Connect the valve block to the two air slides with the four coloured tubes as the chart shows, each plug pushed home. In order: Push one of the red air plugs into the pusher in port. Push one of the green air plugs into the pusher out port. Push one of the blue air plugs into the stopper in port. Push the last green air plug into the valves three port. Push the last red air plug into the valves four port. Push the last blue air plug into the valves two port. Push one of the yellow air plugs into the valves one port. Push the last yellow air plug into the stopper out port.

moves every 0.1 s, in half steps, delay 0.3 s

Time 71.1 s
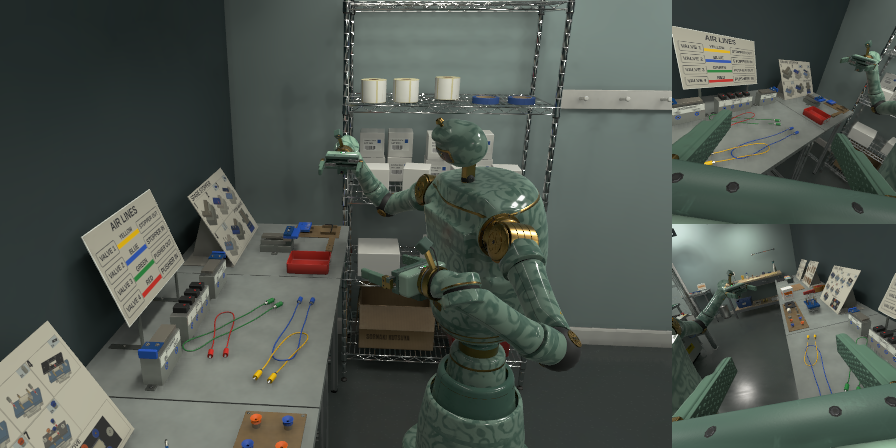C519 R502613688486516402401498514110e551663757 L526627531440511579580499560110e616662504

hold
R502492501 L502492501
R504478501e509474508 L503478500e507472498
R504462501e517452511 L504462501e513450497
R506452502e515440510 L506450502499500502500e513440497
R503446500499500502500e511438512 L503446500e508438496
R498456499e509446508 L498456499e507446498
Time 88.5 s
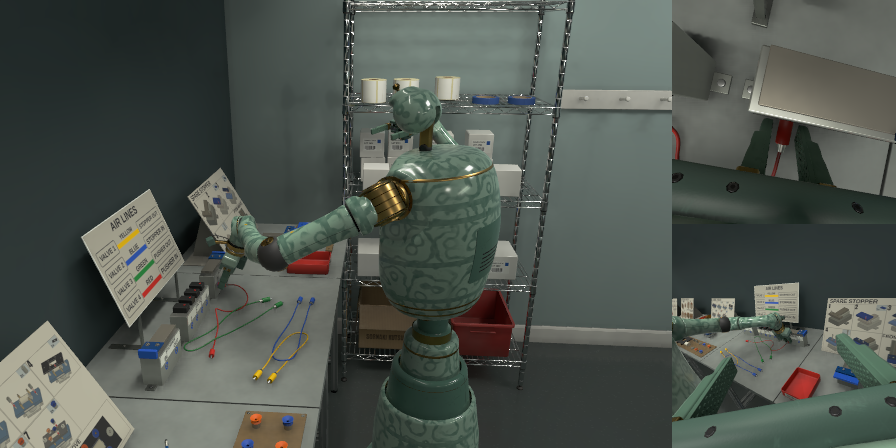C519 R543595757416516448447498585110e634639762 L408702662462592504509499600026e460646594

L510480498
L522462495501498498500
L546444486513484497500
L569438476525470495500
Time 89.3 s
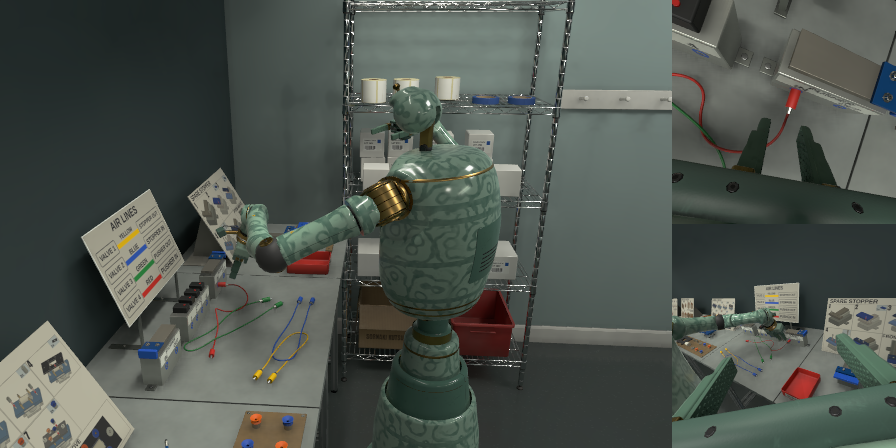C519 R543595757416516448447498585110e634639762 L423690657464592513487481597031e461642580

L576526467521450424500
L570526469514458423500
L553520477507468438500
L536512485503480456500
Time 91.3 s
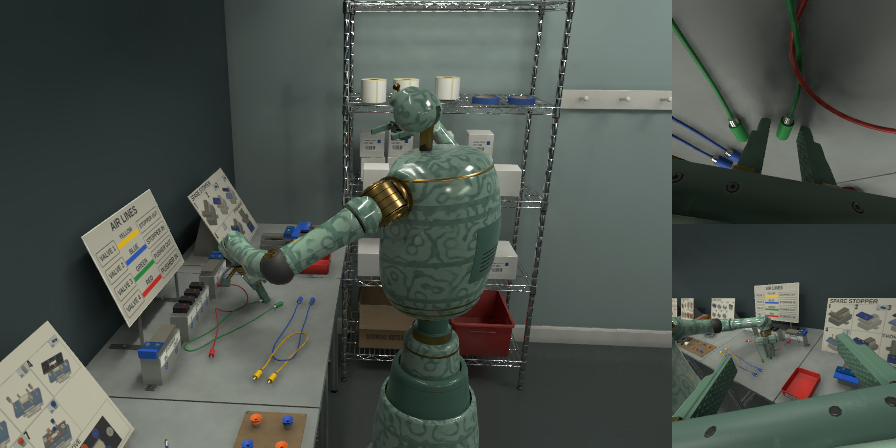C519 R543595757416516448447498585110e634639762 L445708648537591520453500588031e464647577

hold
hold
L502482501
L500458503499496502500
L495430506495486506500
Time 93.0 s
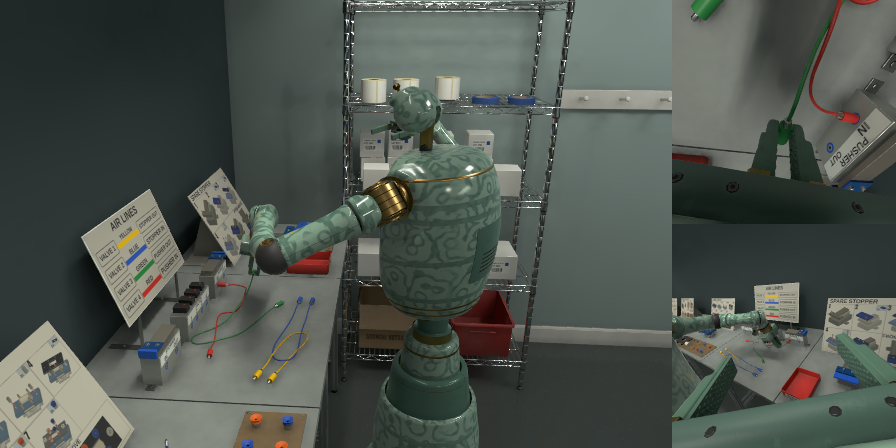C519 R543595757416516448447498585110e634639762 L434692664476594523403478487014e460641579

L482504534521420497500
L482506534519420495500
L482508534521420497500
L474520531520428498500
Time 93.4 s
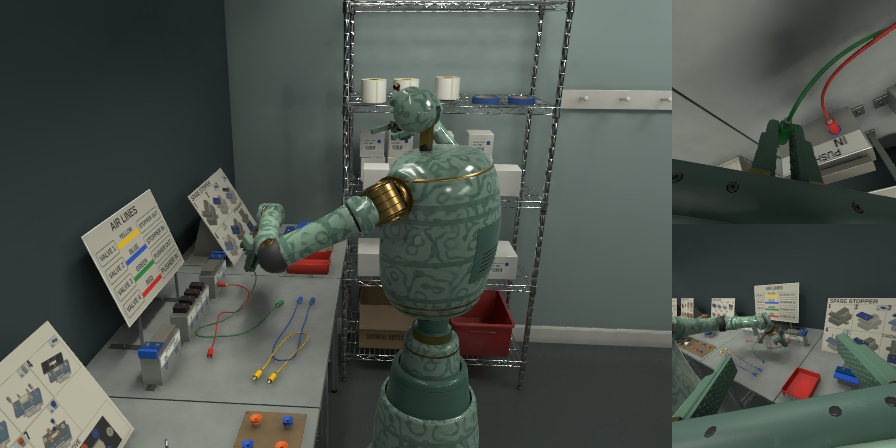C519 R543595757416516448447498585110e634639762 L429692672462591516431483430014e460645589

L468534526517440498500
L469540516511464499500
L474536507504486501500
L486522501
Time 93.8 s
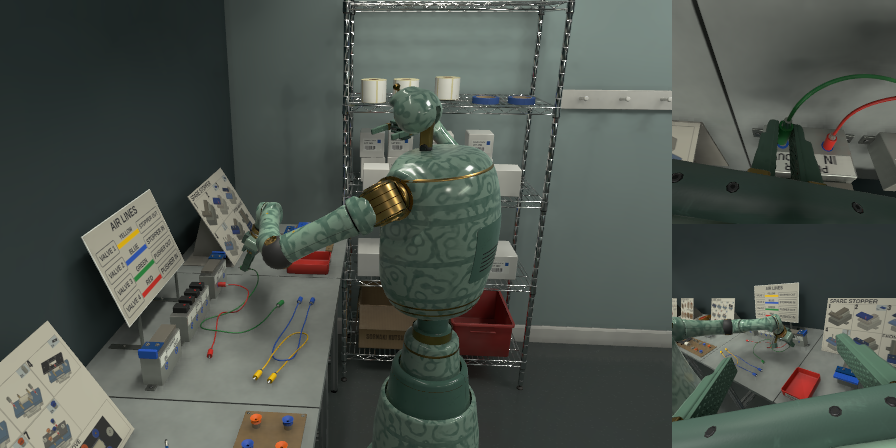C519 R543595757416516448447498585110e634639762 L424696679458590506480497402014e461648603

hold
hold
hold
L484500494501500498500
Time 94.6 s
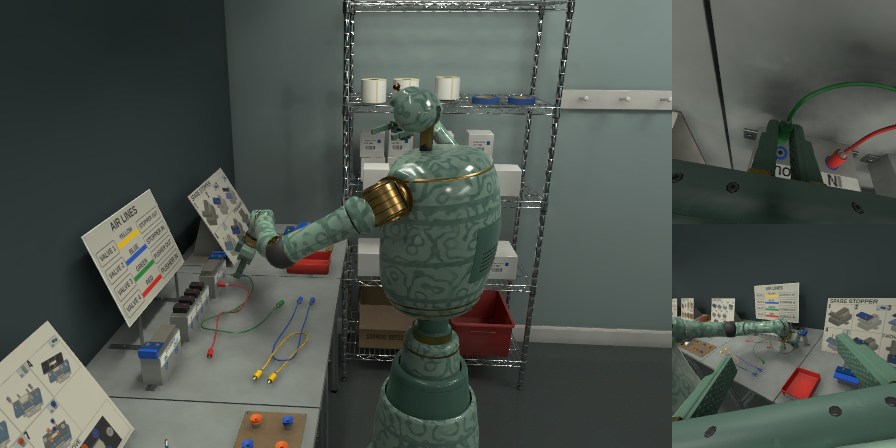C519 R543595757416516448447498585110e634639762 L417702680458590504491500400014e463650609

L476498501
L472500503
L469500503
L475500502
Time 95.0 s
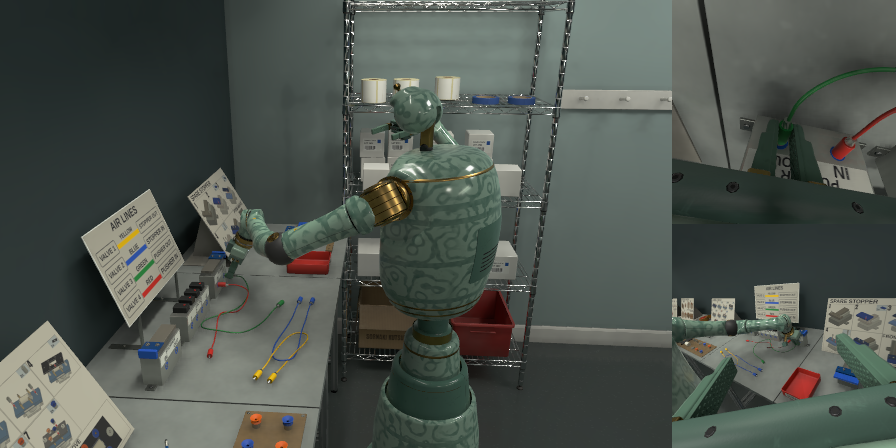C519 R543595757416516448447498585110e634639762 L411702679460591504490500400014e462648610

L476500501
L490500500
L501500498
L504500498
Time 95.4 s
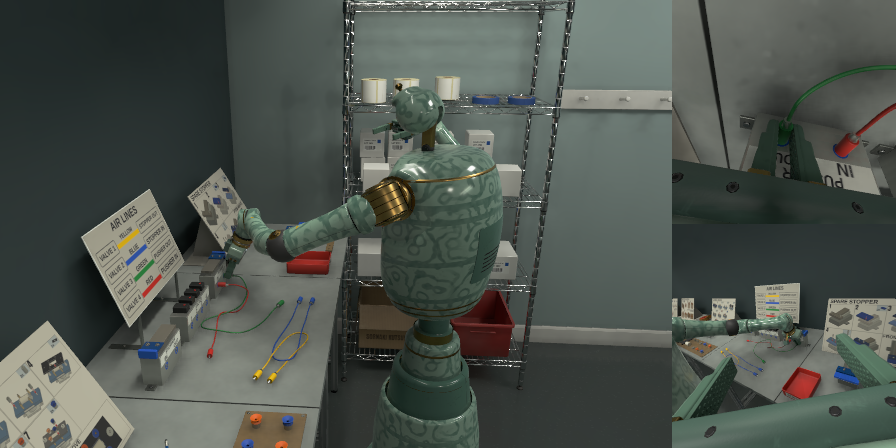C519 R544595757416516448447498585110e634639762 L410702679461592504490500400014e463647613

hold
L503498500
hold
L503498500500500500511
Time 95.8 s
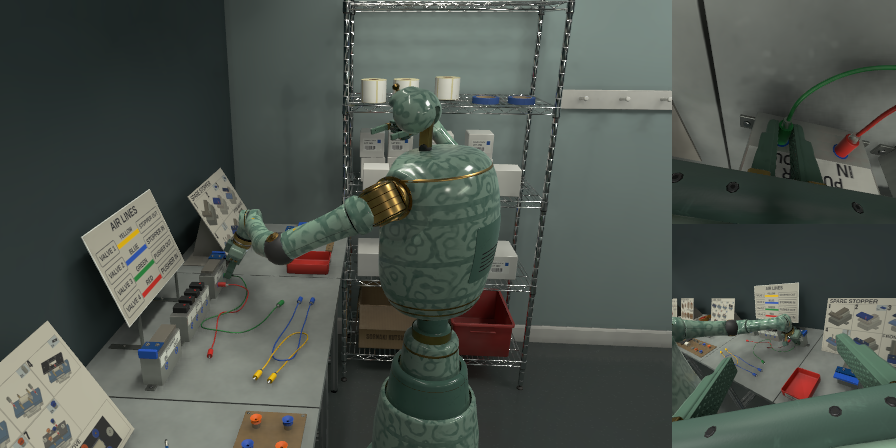C519 R543595757416516448447498585110e634639762 L410702679459591504490500400014e462648611

hold
hold
L501500498
L501498498500500500505
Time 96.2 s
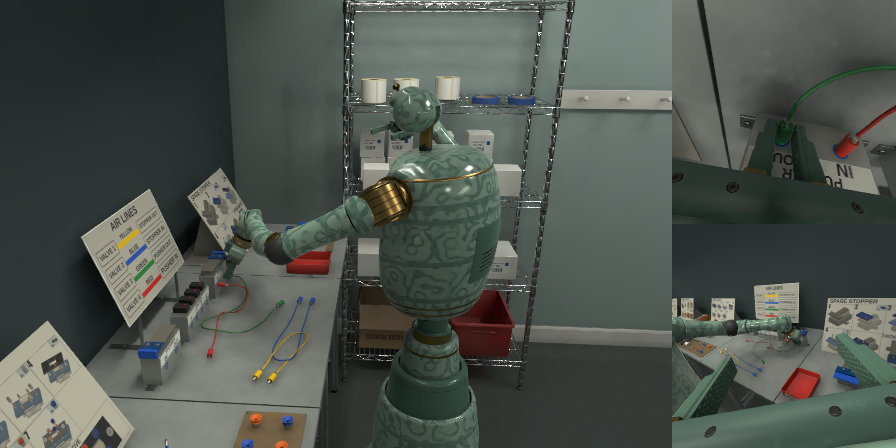C519 R543595757416516448447498585110e634639762 L410702679459591504490500400025e462648611

L510482498
L522462495500502500500
L546446486497514497500
L569440474494532495500
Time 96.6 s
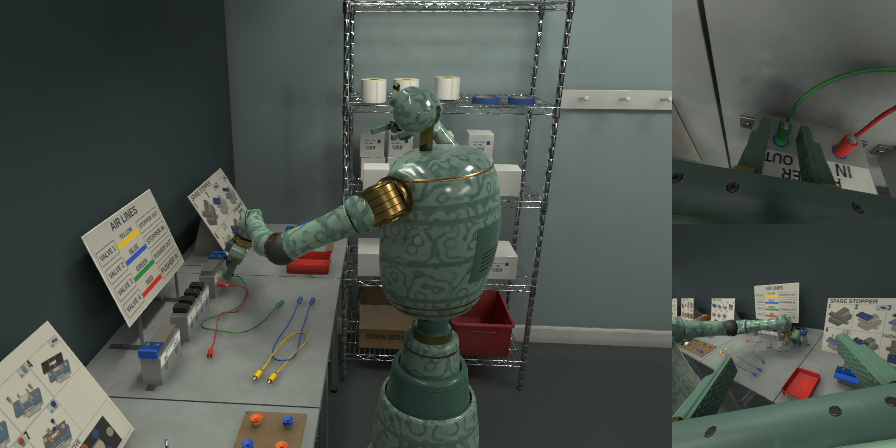C519 R543595757416516448447498585110e634639762 L411702679459591504490500400030e462648611

L582456461492552494500e488486420
L585480451491566492500
L587498448492574491500
L589504449494576492500
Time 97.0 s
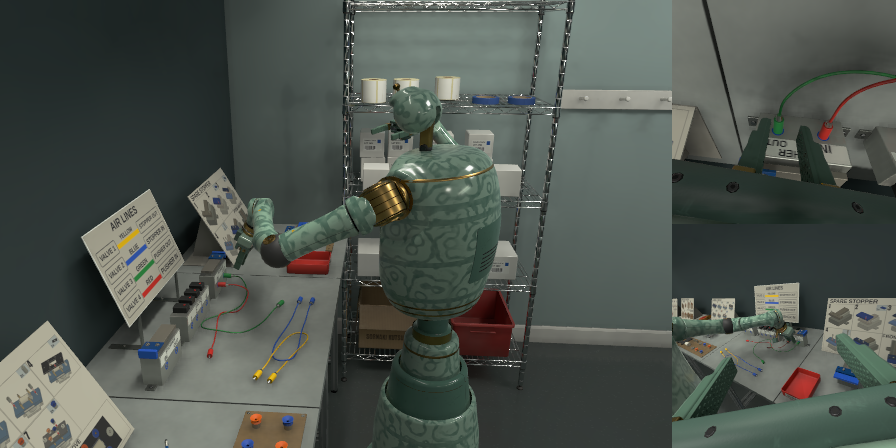C519 R543595758416516448447498585110e634639762 L422690676461592509473499404030e461647602

L589510449495576493500
L589514449498576493500
L587520448502576494500
L586522449507574495500
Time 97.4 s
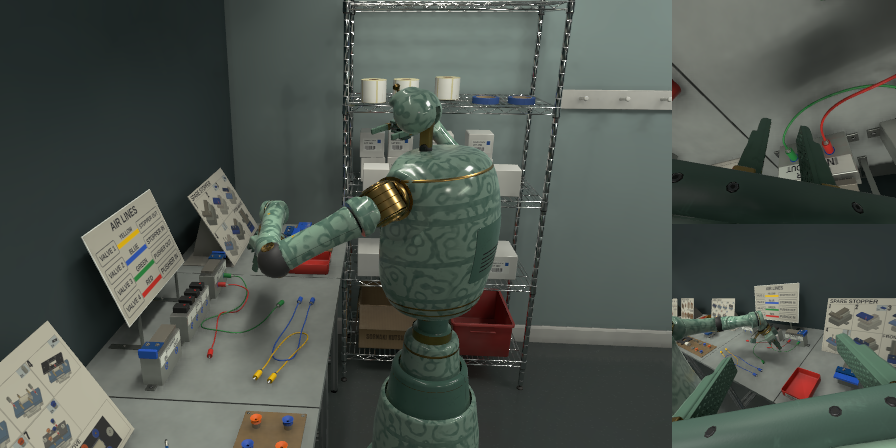C519 R543595757416516448447498585110e634639762 L441689665474594522427496432030e461645583

L585524451511572496500
L581524455513568497500
L562518466511554499500
L542512475510536500500
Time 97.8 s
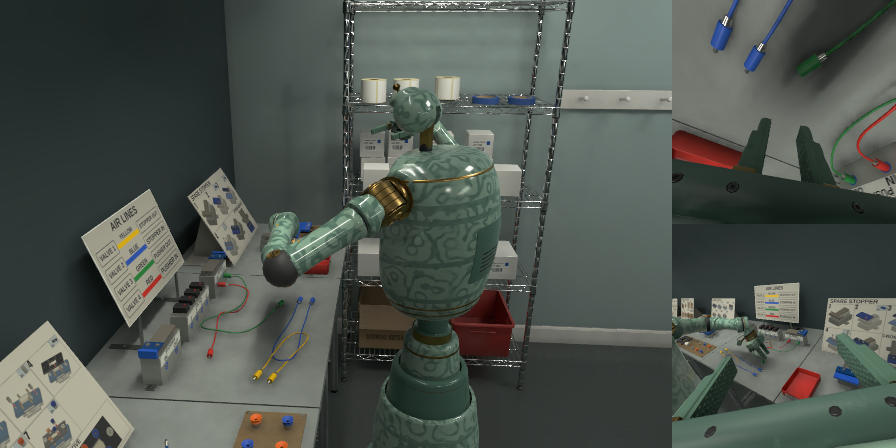C519 R543595757416516448447498585110e634639762 L460693654493594534402500482030e467643564

L521506487506518499500
hold
hold
hold
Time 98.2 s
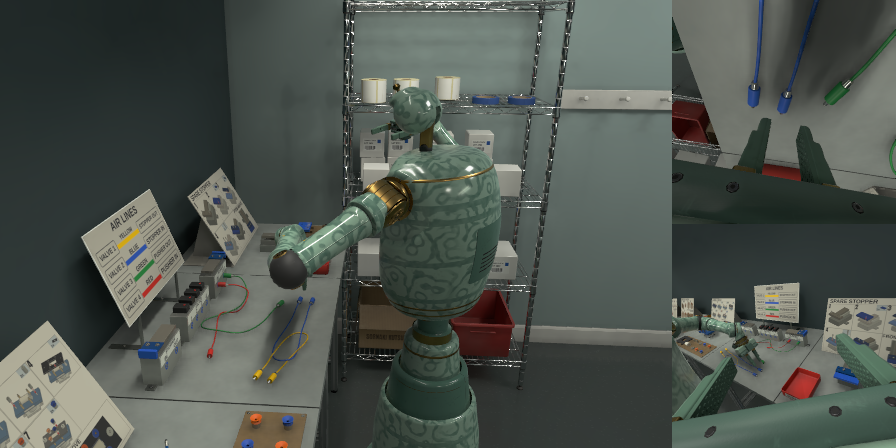C519 R543595757416516448447498585110e634639762 L472697647506591542401499517030e472638553

L502516501
L500534503
L500544503
L500546503
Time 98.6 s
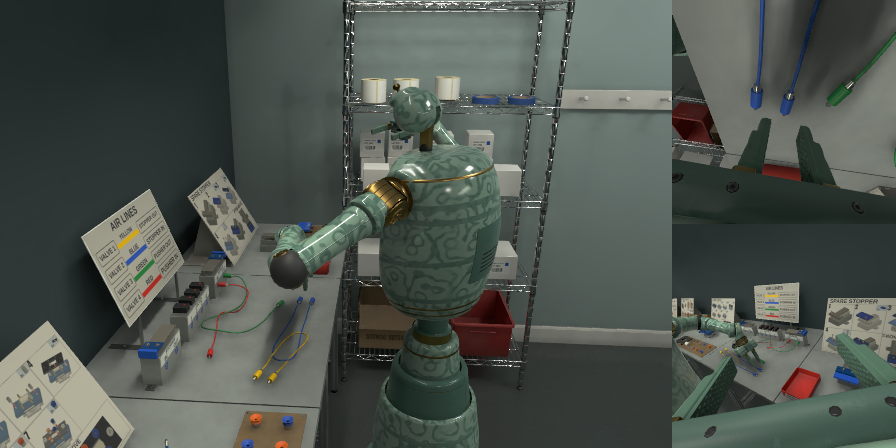C519 R543595757416516448447498585110e634639762 L472699647507591542402500518030e473638552

L502538501
L501526498
L500514500
hold
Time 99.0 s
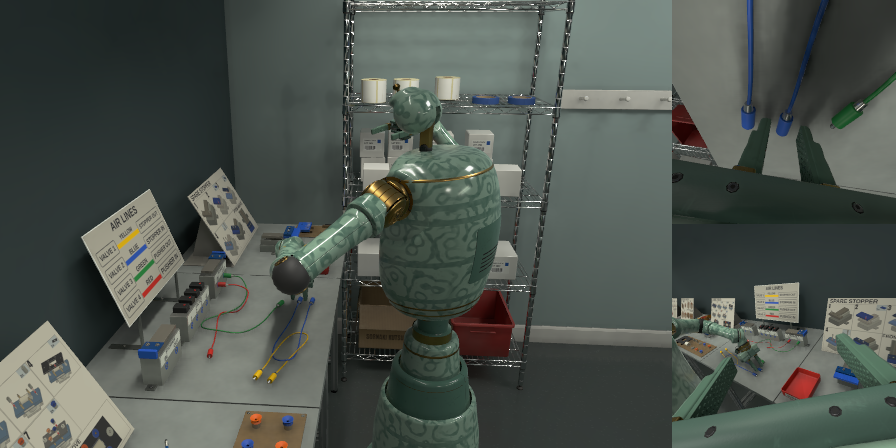C519 R543595757416516448447498585110e634639762 L472707648508591542402500518030e474642554

L500508500497500500471
hold
hold
hold
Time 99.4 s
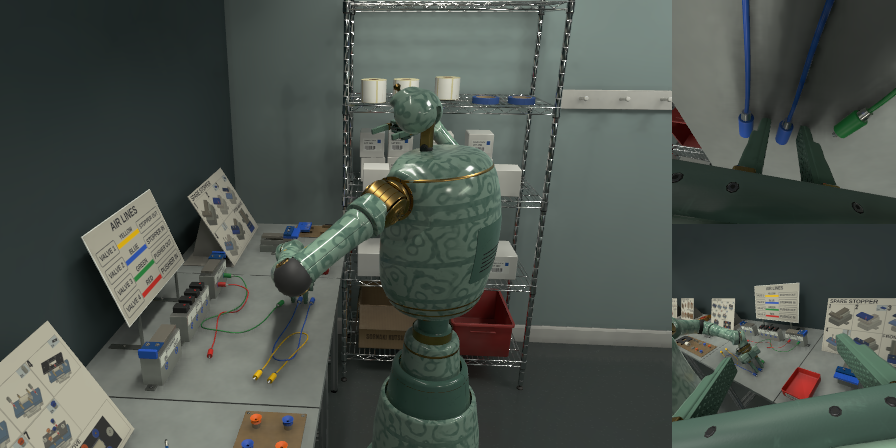C519 R543595757416516448447498585110e634639762 L472709648507591542402500518030e474644554

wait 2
L500484500
L498460496500498500500
L487428479497490500500
L475416456493478499500
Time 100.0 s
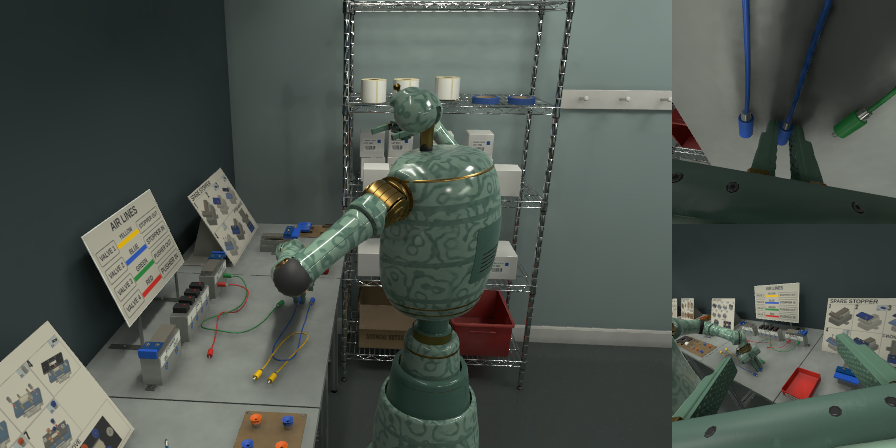C519 R543595757416516448447498585110e634639762 L472709647507591541402500518014e474644554

L458440426487464500500
L441474402483454502500
L433490393483448504500
L431494389485446506500
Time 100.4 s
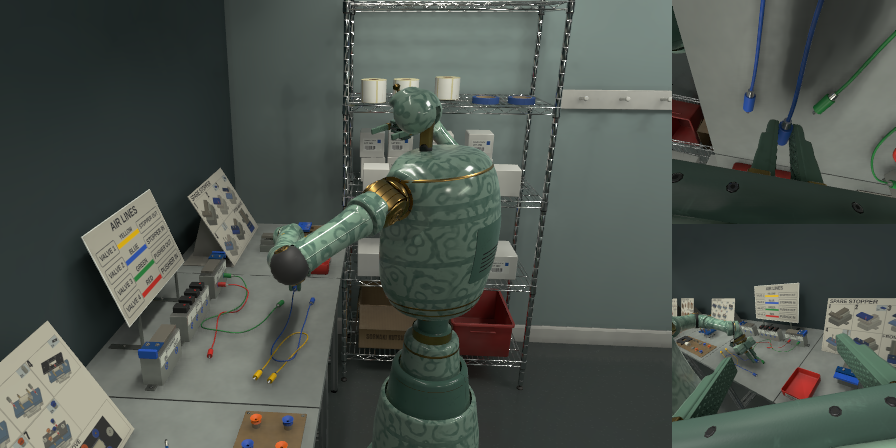C519 R543595757416516448447498585110e634639762 L468694641502592538400500506014e473634550

L433496390489446507500
L433496390492446506500
L436498390495446506500
L433498390498446509500
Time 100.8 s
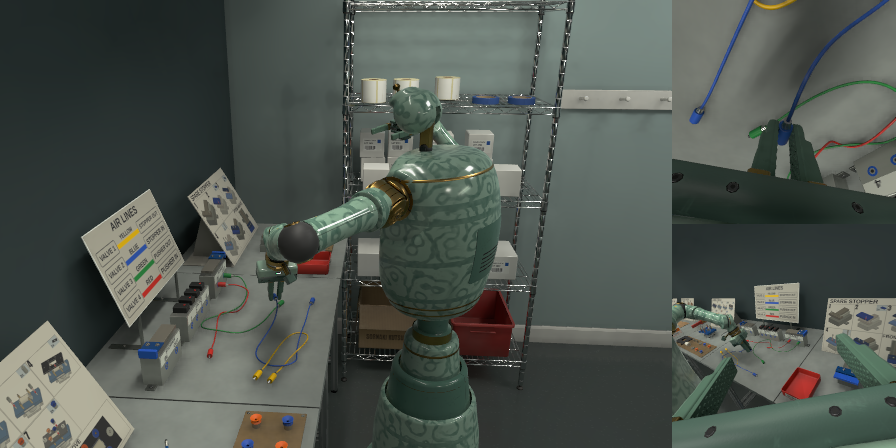C519 R543595757416516448447498585110e634639762 L452692614485596524408495462014e481611537

L433500390501448508500
L437502391505448507500e522470492
L436504390508448506500e520480491
L434504391509448508500
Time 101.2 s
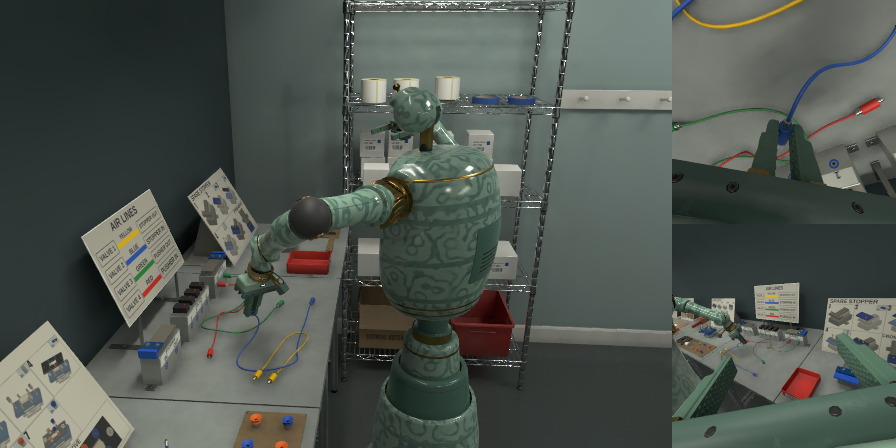C519 R543595757416516448447498585110e634639762 L439692592473595514428490432014e486600535

L436504392511450506500
L436508395512452507500
L434520407512456507500
L436532426511466506500
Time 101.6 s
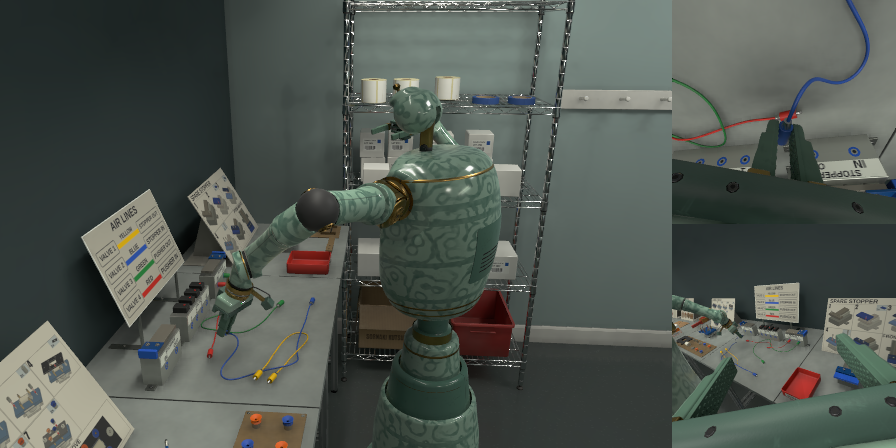C519 R543595757416516448447498585110e634639762 L425693568465593508460493409014e490594533

L449540458505480504500
L465538486502492501500
L483522502
L496506505
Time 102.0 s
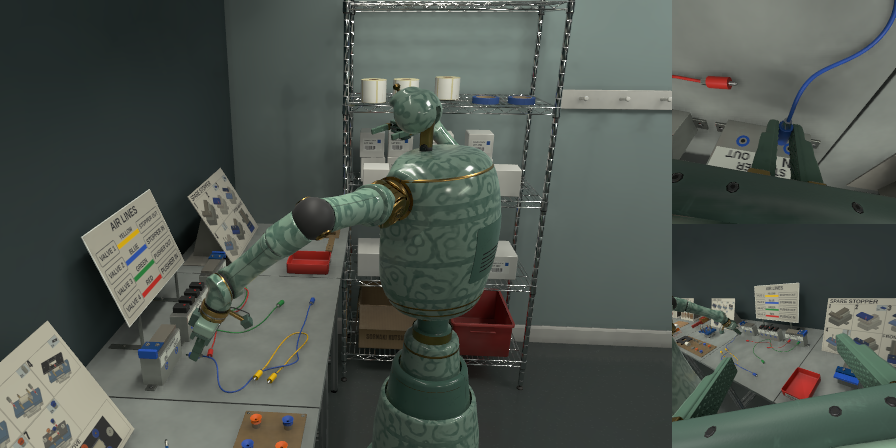C519 R543595757416516448447498585110e634639762 L410699549459591504490500401014e487602534

hold
hold
L502502501500500500500
hold
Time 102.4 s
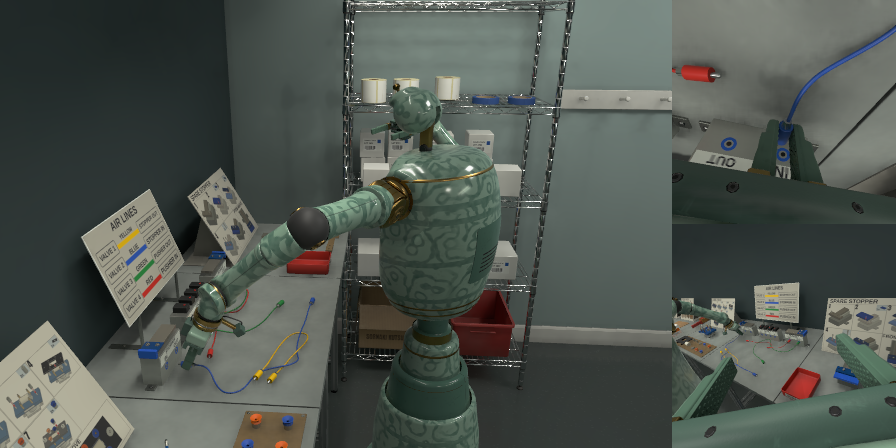C519 R543595757416516448447498585110e634639762 L408702549459591504491500400014e485606535

L493500496
L476500491
L466500490
L468500494
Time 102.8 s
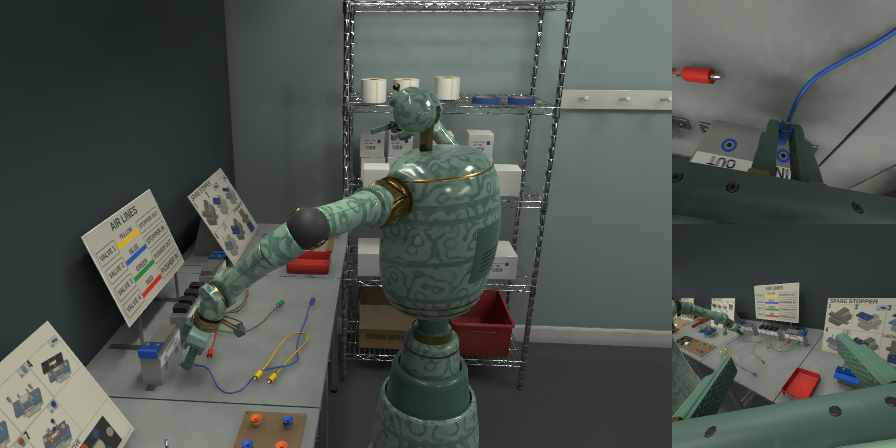C519 R543595757416516448447498585110e634639762 L408703549459591504491500400014e485606535

L473498498
L476498501
L472500503
L469502503
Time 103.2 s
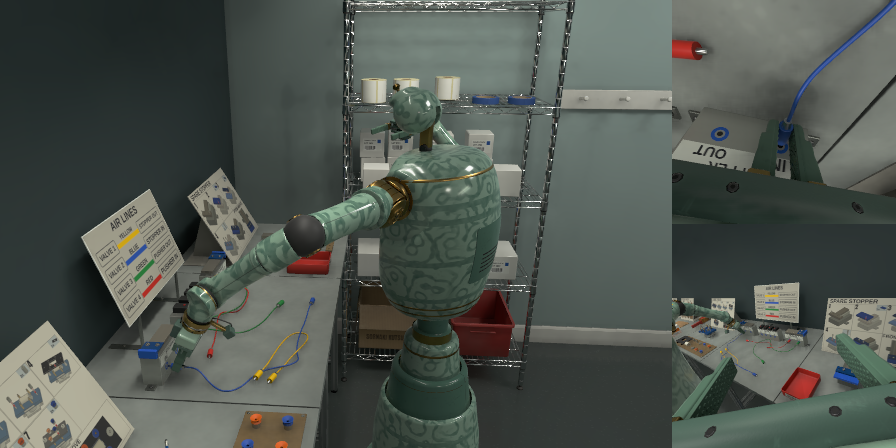C519 R543595757416516448447498585110e634639762 L401703547459591504491500400014e483610536

L472502503
L475502502
L483502502
L497502500
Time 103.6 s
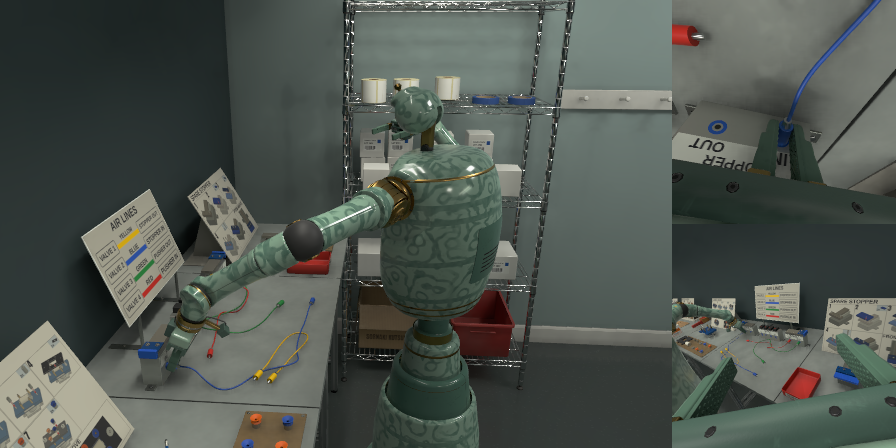C519 R544595757416516448447498585110e634639762 L399702547461592504491500400014e481614538

L503502500
L504502501
hold
hold
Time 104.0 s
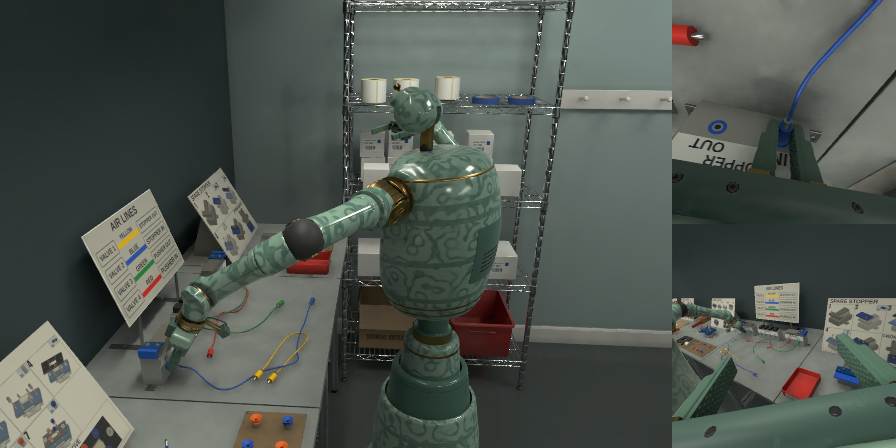C519 R543595757416516448447498585110e634639762 L399703547459591504491500400014e482612537

L502500501500500500511
hold
L502500501
hold
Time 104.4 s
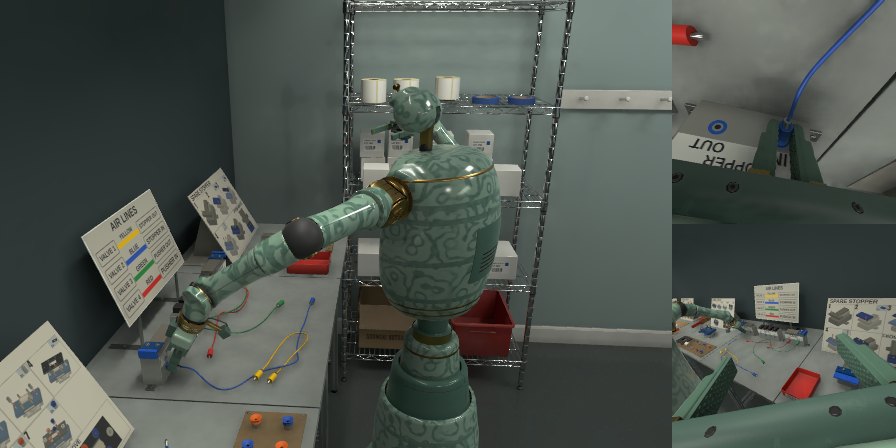C519 R543595757416516448447498585110e634639762 L399703547458591504491500400025e482612537

L506488499500500500505
L517470498
L532450511497508500500
L553438536489522501500
L564448564480536502500e531442487
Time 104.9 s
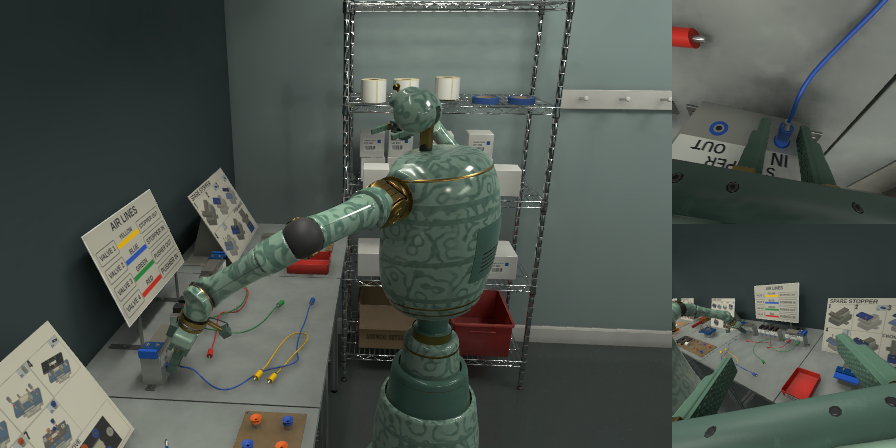C519 R543595757416516448447498585110e634639762 L399702547458591503491500400030e482611537

L564472589474548500500
L558490605470556499500
L558498608471558497500
L557500610477560494500
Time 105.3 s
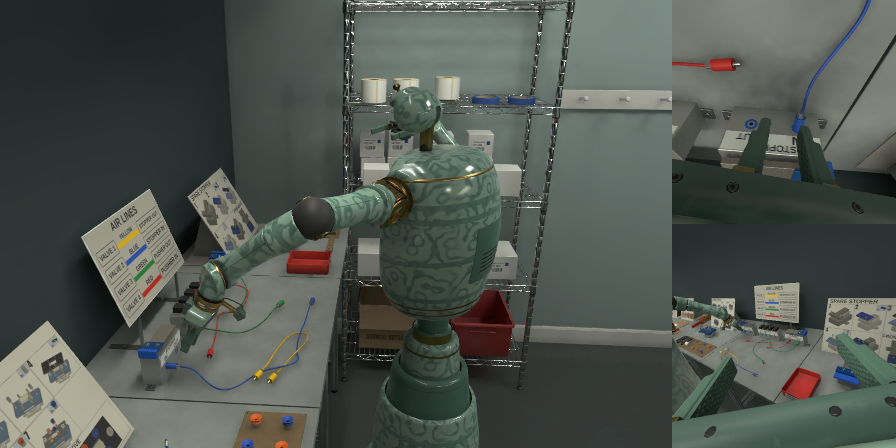C519 R543595757416516448447498585110e634639762 L410690555458591502476491403030e489598533

L559504611481562489500
L560508609486560486500
L561512608491560482500
L563514609498562480500
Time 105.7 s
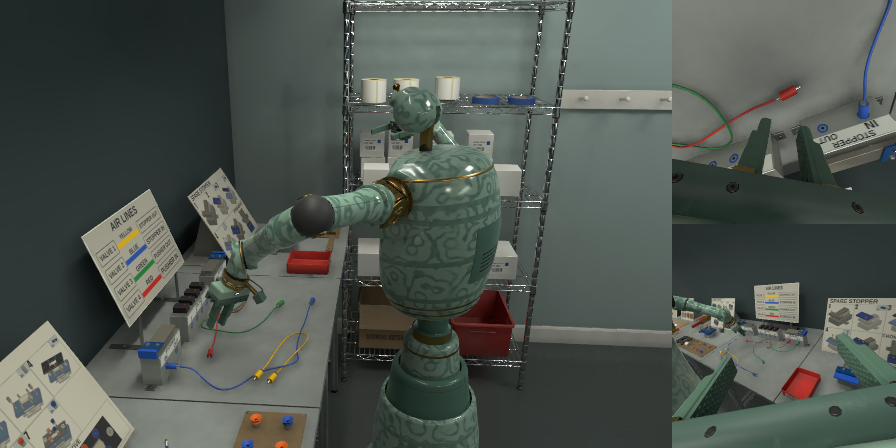C519 R543595757416516448447498585110e634639762 L422689578460592501438474426030e487599534

L562516611504564480500
L560516609508564478500
L560516607512562479500
L563516606518562481500
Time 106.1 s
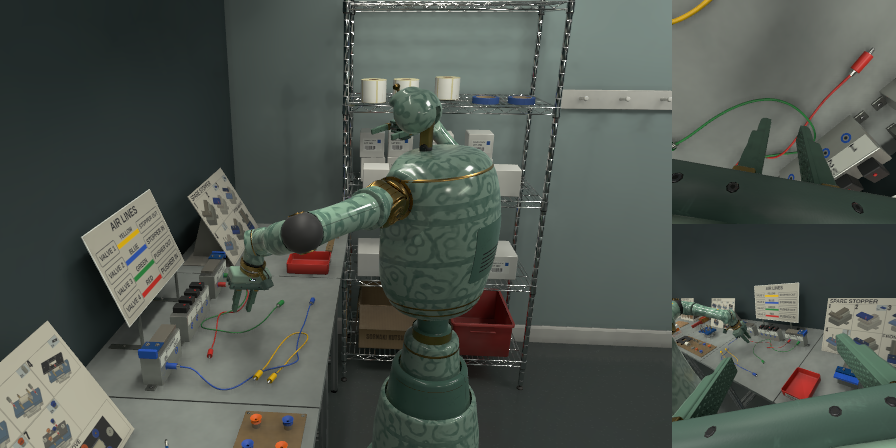C519 R543595757416516448447498585110e634639762 L435691602475596510409480465030e481611538

L559516604525560482500e476560545
L551514586523550485500
L536510563519536490500
L522506536512522495500
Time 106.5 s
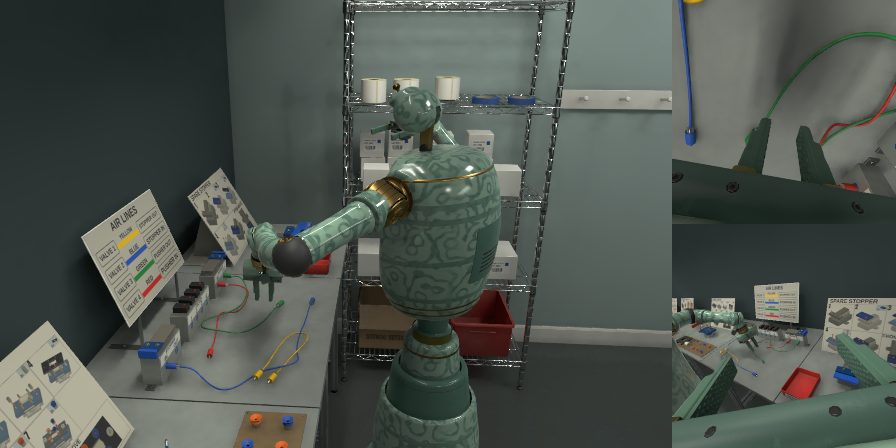C519 R543595757416516448447498585110e634639762 L449695627498597525401495511030e475628546

L510502513
hold
hold
L498498499501500498500
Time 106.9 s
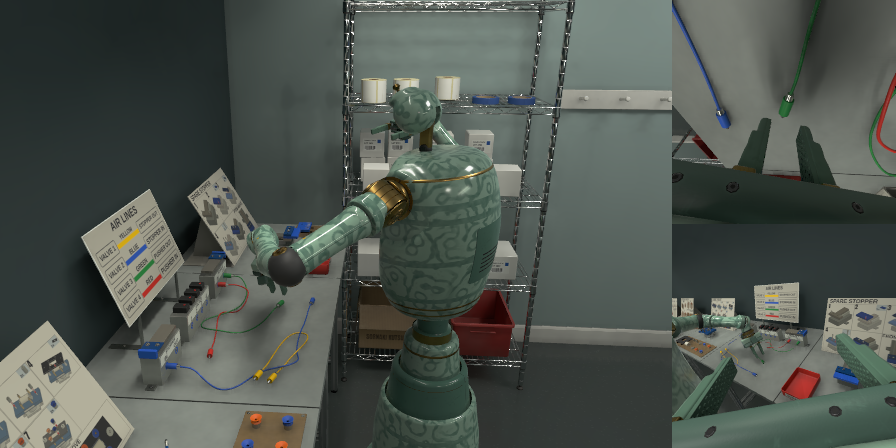C519 R543595757416516448447498585110e634639762 L457698641516592536408500540030e471637553

hold
hold
L500516500
L500532500500502500500
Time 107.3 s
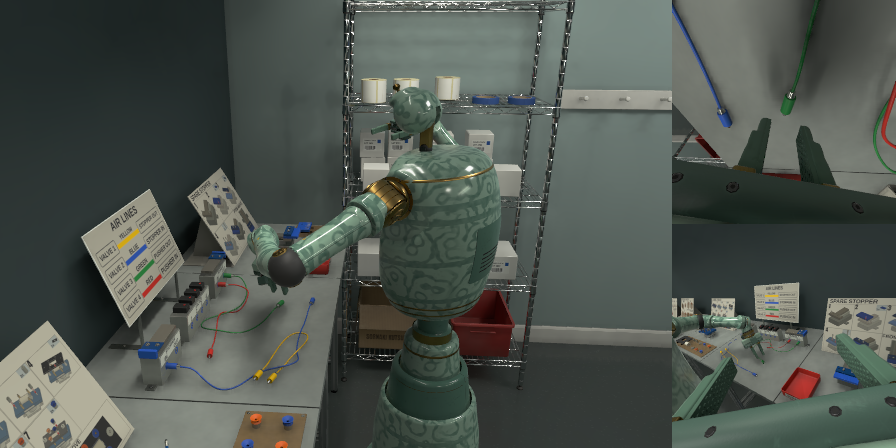C519 R543595757416516448447498585110e634639762 L457698642516592537409500540030e471637553

L500540500500504500500
L499544502
L500538500500502500500
L500528500
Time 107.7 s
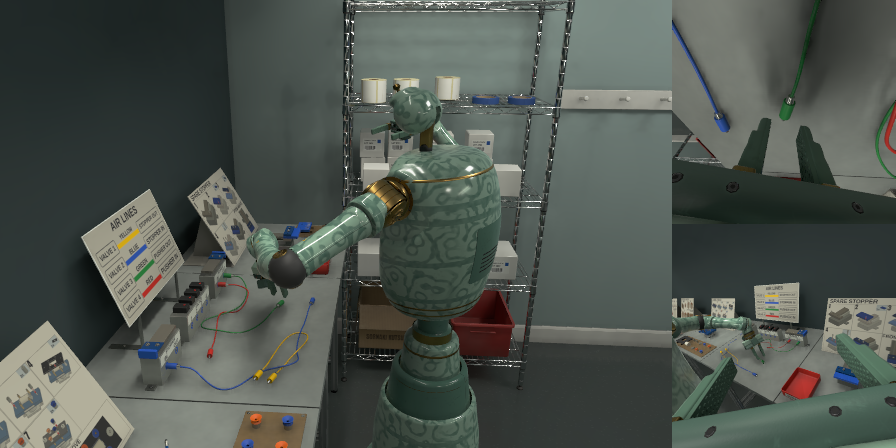C519 R543595757416516448447498585110e634639762 L457702642517591537409500541030e472640554

hold
L501504498
hold
L501504498500500500471
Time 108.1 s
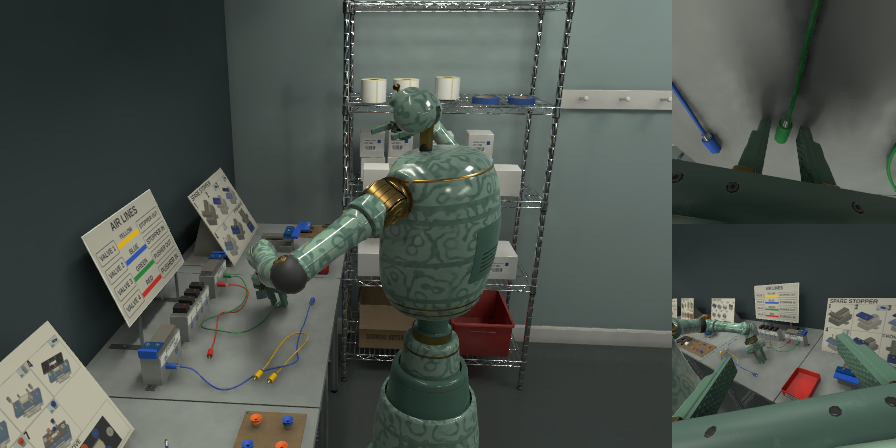C519 R543595757416516448447498585110e634639762 L457709642518591537410500543029e472643556

hold
hold
hold
hold
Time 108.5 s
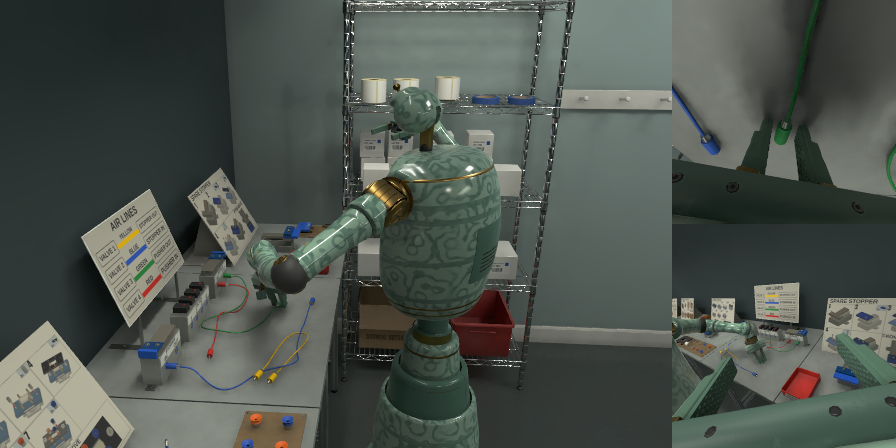C519 R543595757416516448447498585110e634639762 L457709642517591537410500543014e473643555

hold
L502484501
L500460500499498502500
L489428494495484503500
L479414488489470507500
L463440479484450513500
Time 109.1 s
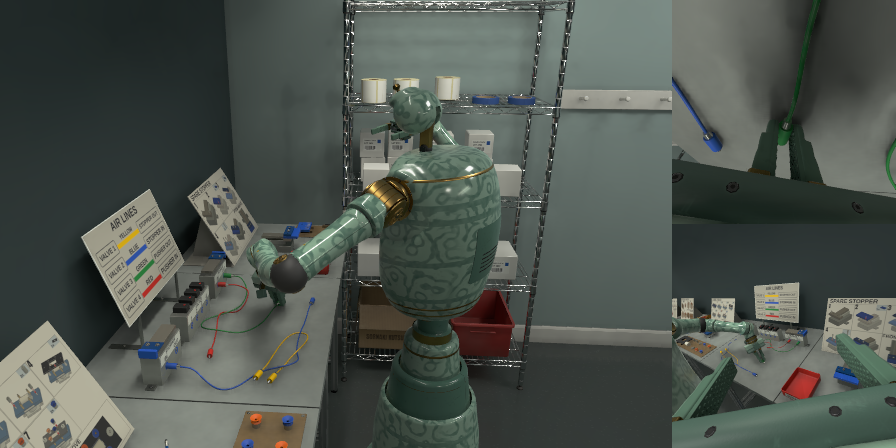C519 R543595757416516448447498585110e634639762 L457707642517591537410500543014e472642555

L449474474482432519500
L445490470486424520500
L445494470493422521500
L443496468499418520500
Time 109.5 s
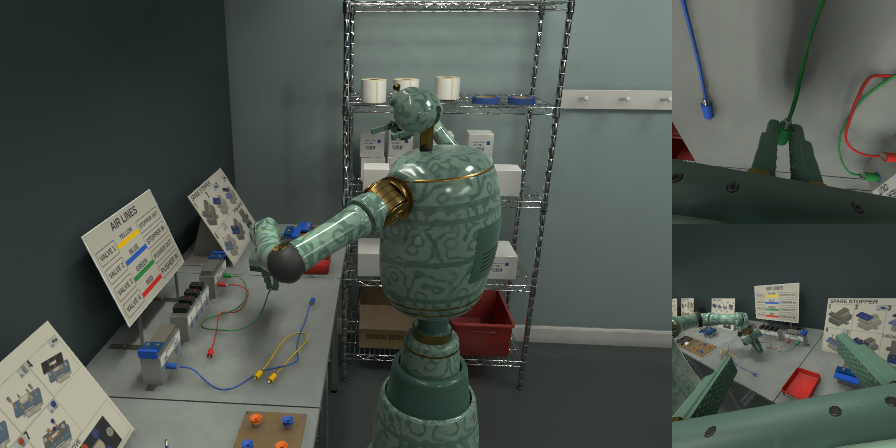C519 R543595757416516448447498585110e634639762 L451693638499595531401495514014e471634552

L444498467504418517500
L444500467511418512500
L444502467518418507500
L447506467521418499500
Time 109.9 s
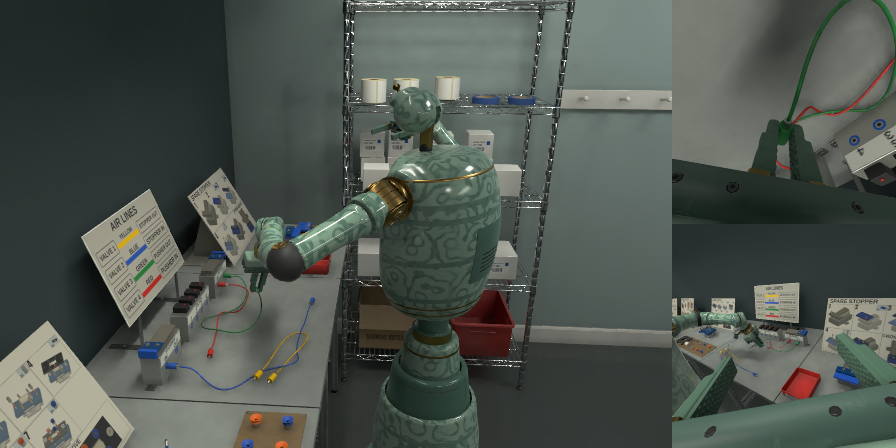C519 R543595757416516448447498585110e634639762 L438692631471594517412481456013e471633552

L449510468524420496500
L445524473523430498500
L443536478518444500500
L455538489511466499500
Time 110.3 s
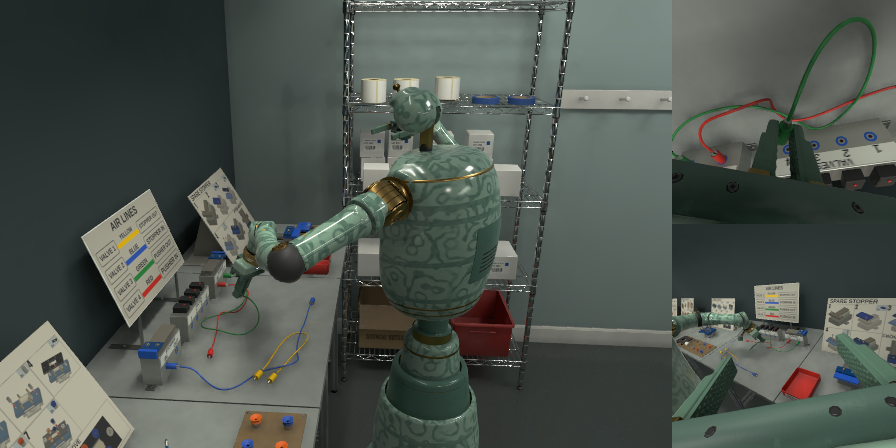C519 R543595757416516448447498585110e634639762 L426693624461592507457489411014e471633552

L468536497506486499500
L484522500
hold
hold
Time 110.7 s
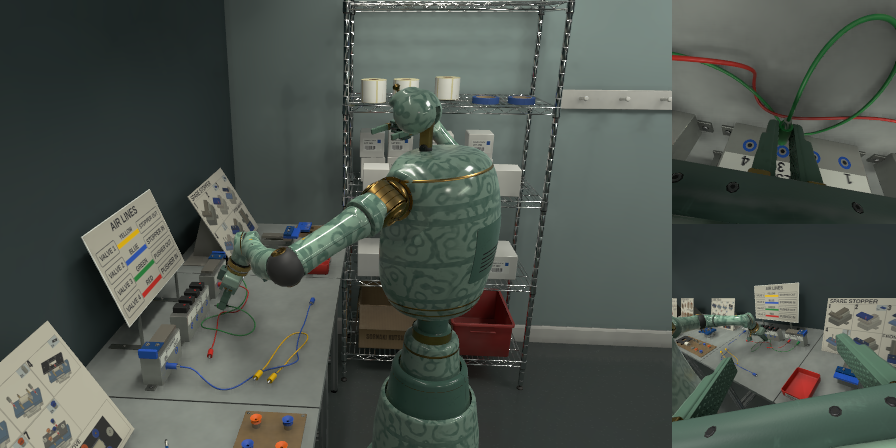C519 R543595757416516448447498585110e634639762 L415701620460592504491500400013e471637554

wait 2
L500500500
L491500498
L475498492
L468498492
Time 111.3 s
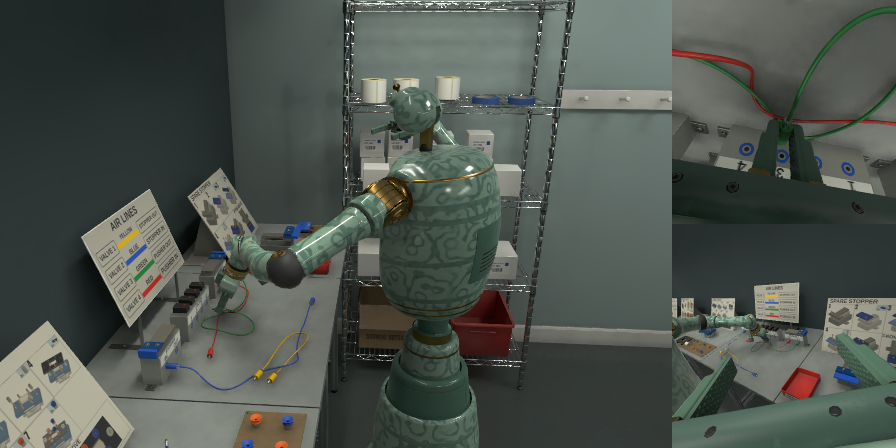C519 R543595757416516448447498585110e634639762 L414702620460591504491500400013e471639556

L468498494
L472498500
L475498502
L475500502
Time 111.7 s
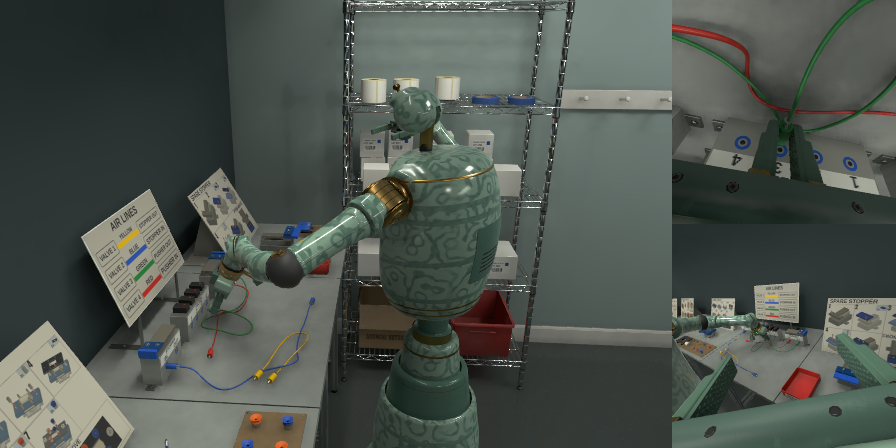C519 R543595757416516448447498585110e634639762 L409703619460592504491500400013e470640557

L469500503
L472500503
L475500502
L483500502
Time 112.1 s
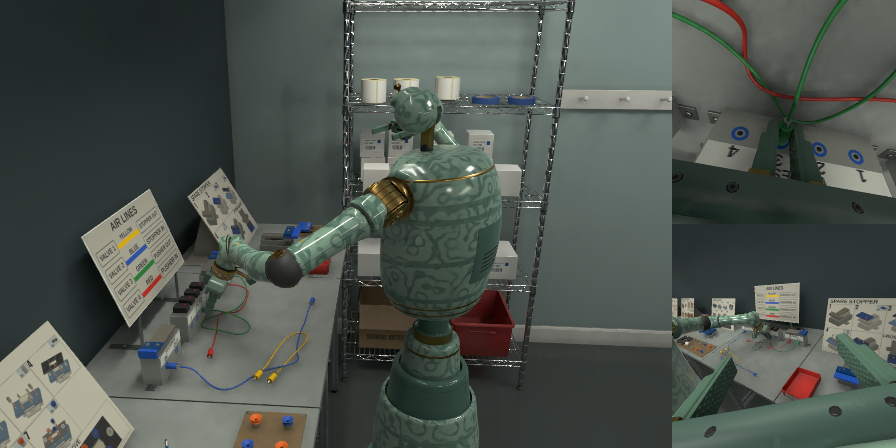C519 R544595757416516448447498585110e634639762 L405702619461592504491500400014e469641560

L497500500501500506500
L506500499
hold
hold
